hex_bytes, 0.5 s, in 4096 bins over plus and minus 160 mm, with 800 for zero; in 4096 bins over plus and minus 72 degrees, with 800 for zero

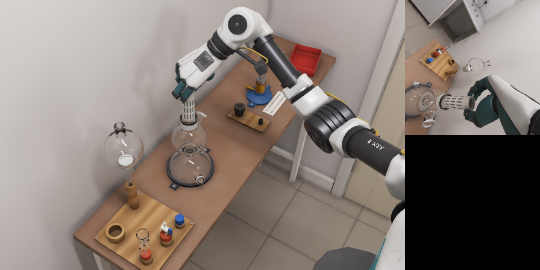R -36 784 863, -32 89 32, -69 1 -72, 27, tips 16 25 124, 24 66 125, 6 66 125, -10 43 56, -22 42 51. Base. Camera 1872, 0 74 68, 100 0 0

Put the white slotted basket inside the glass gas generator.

91B803A3A8038017FEDFE800800800800800800800800800800800800800800800800800800
